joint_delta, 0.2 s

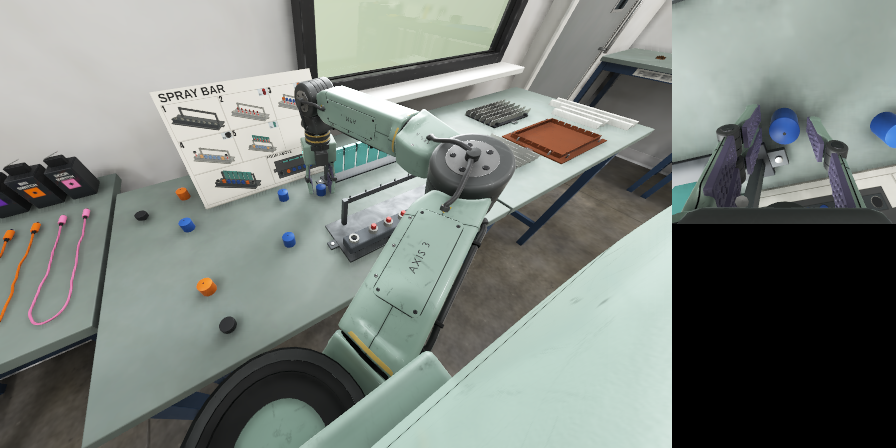R joints 74 109 -91 87 -70 90 29, 710 -269 27, 0 0 -100, 27 96 0, 48. Torso joints 586. Base. Camera 224 -39 453, 58 -34 -74, -50 -87 0

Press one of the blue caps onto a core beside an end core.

R500500500500500500500467 B500500500
